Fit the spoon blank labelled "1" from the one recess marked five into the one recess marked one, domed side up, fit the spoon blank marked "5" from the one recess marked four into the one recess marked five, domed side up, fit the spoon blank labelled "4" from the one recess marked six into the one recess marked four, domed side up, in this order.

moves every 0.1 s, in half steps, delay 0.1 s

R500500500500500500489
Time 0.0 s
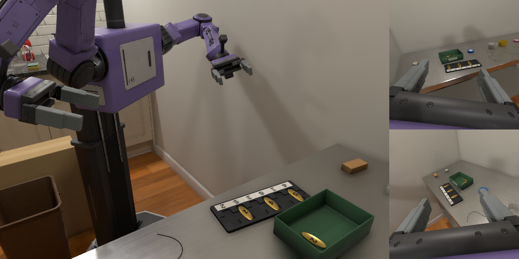C525 R451553383596529502502501400094e440485432 L533567492522513403405525482094e508539626

R513504500
R533510500502502501489
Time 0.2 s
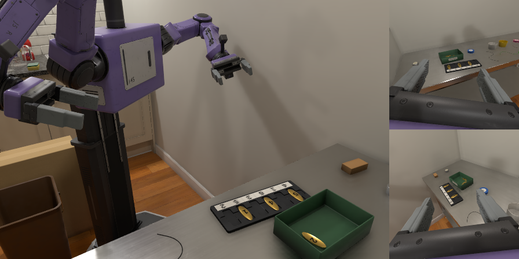C525 R451553383596529502502501400083e440485432 L533567492522513403405525482094e508539626

R561520500502506504500
R588532501505508507489e566522536
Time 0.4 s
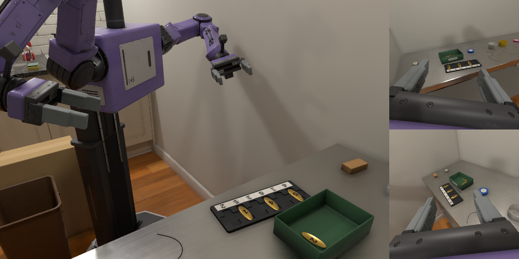C525 R453554383596529502502501400072e441485433 L533567492522513403405525482094e508539626

R613542502505512509500e573522552
R630550503507518513489e564520568
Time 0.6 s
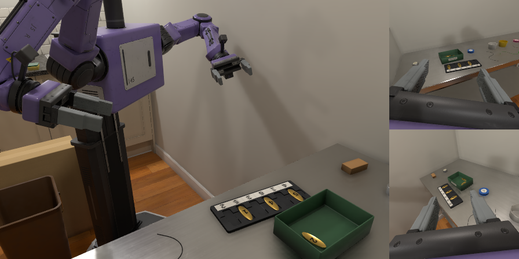C525 R460556383595531500499502400061e445486435 L533567492522513403405525482094e508539626

R638556506509522517500e548510581
R638560509511526519500e533506587
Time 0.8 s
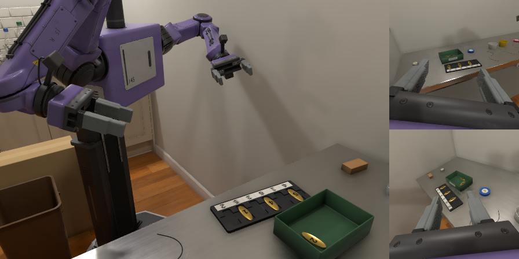C525 R473561383594535495493505400050e453488442 L533567492522513403405525482094e508539626

R609552509509524517500e504492566
R568534507e467474533
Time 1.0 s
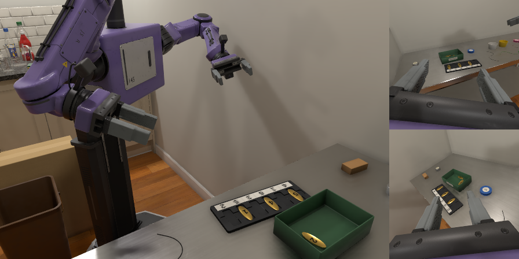C525 R482565384592538492488507401050e454489446 L533567492522513403405525482094e508539626

R530516503e433460498
Re410454478
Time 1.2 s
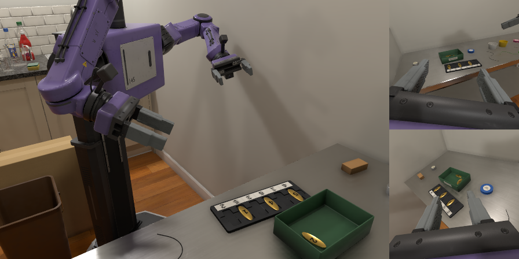C525 R487567384590542488483508402050e454488450 L534567493522513403405525482094e508539626

R510506500502504504489e414460476
R545524505507512511500e465482503
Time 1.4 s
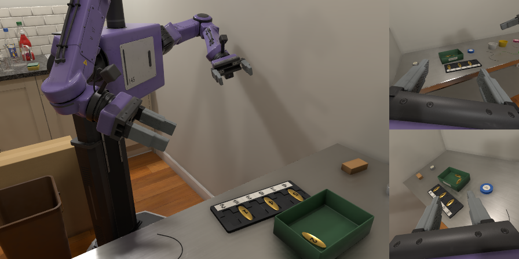C525 R488568384590542487482508402050e447484448 L533567492522513403405525482094e508539626

R583544511511522519479e523508536
R609562517515532527500e561526558
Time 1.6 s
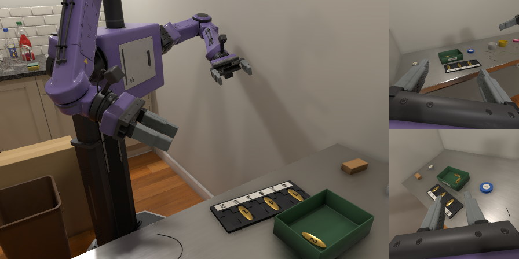C525 R490569384589544485479510403027e441481447 L533567492522513403405525482094e508539626

R616572520515538530500e558526556
R608578524517540531500e541520535
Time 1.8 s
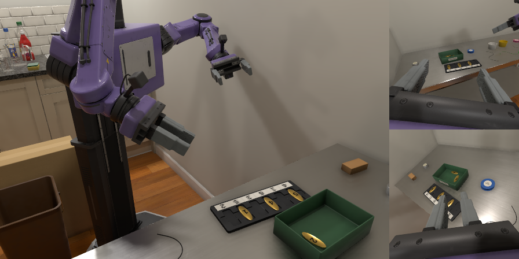C525 R499574385584551480470512405027e446483450 L533567492522513403405525482094e508539626

R596578524518542529500e527516514
R584576525519542530500e536522516
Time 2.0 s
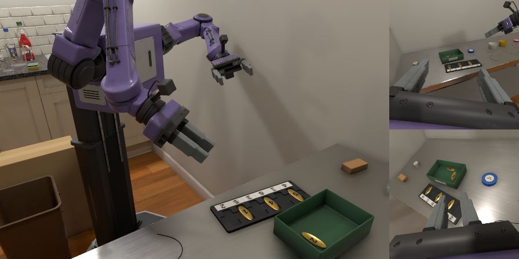C525 R508580387577559474459513410027e450485454 L534567493522513403405525482094e508539626

R576576526519542530500e545530517
R570578527519542530500
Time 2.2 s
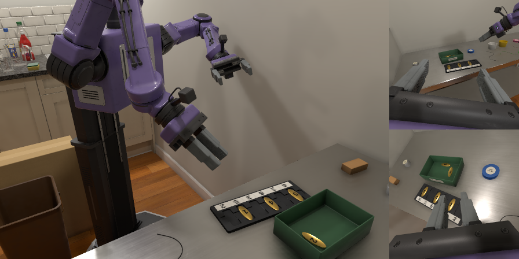C525 R515586388569566469448514415027e452486454 L533567492522513403405525482094e508539626

R563580526518542532500
R553580523517540531500
